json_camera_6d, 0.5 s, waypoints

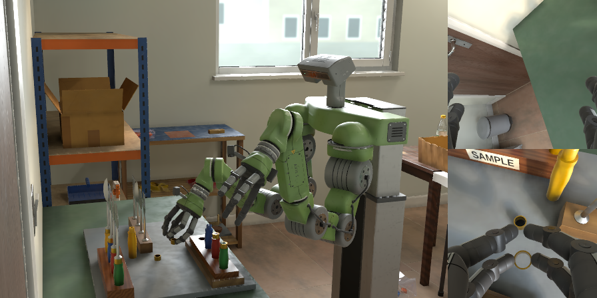R -165 274 1763, -53 82 -21, -59 -18 79, 5, tips 18 -11 145, 18 9 145, -18 17 147, -18 -17 147. L 17 136 1312, -54 77 -34, 6 44 90, 126, tips 18 74 147, 18 -74 147, -18 -74 147, -18 74 147. Base. Camera 745, 1 -97 -22
{"right": {"position": [-0.165, 0.274, 1.763], "rotation": [-0.606, -0.543, -0.581, -0.589, -0.184, 0.787], "gripper": 0.005, "thumb": [0.018, -0.011, 0.145], "index": [0.018, 0.009, 0.145], "middle": [-0.018, 0.017, 0.147], "ring": [-0.018, -0.017, 0.147]}, "left": {"position": [0.017, 0.136, 1.312], "rotation": [-0.840, -0.462, 0.284, 0.062, 0.439, 0.896], "gripper": 0.126, "thumb": [0.018, 0.074, 0.147], "index": [0.018, -0.074, 0.147], "middle": [-0.018, -0.074, 0.147], "ring": [-0.018, 0.074, 0.147]}, "base": [0.000, 0.000, 0.000]}

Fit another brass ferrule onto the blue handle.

{"right": {"position": [-0.100, 0.208, 1.696], "rotation": [-0.526, -0.525, -0.670, -0.712, -0.159, 0.684], "gripper": 0.014, "thumb": [0.018, -0.015, 0.147], "index": [0.018, 0.015, 0.147], "middle": [-0.018, 0.014, 0.146], "ring": [-0.018, -0.015, 0.147]}, "left": {"position": [0.017, 0.136, 1.311], "rotation": [-0.840, -0.462, 0.285, 0.062, 0.439, 0.896], "gripper": 0.126, "thumb": [0.018, 0.074, 0.147], "index": [0.018, -0.074, 0.147], "middle": [-0.018, -0.074, 0.147], "ring": [-0.018, 0.074, 0.147]}, "base": [0.000, 0.000, 0.000]}
